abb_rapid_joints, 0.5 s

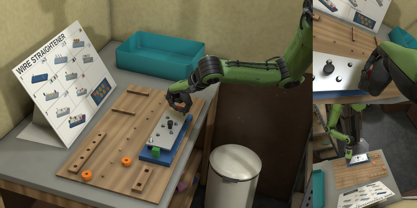R joints -11 33 121 -89 63, 398 -361 69, 0 0 -100, 64 -77 0, 4, tips 18 33 107, 18 58 108, 7 44 65, -10 42 58. Torso joints 757. Base. Camera 569 703 808, -8 -83 -55, -100 8 2
MoveAbsJ [-10.7,33.0,120.5,-88.6,62.7], vmax, fine, tool0;
g_MoveTo 3.6;
Set_thumb [17.8,32.8,106.6];
Set_index [18.4,58.5,108.4];
Set_middle [6.5,44.4,64.6];
Set_ring [-10.1,42.0,57.7];
Set_torso [757.0];
Set_base [0.0,0.0,0.0];

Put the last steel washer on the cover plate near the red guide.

MoveAbsJ [-14.6,35.8,124.2,-92.4,70.0], vmax, fine, tool0;
g_MoveTo 0.0;
Set_thumb [17.4,35.7,104.6];
Set_index [19.3,53.2,105.9];
Set_ring [-10.1,42.1,57.6];
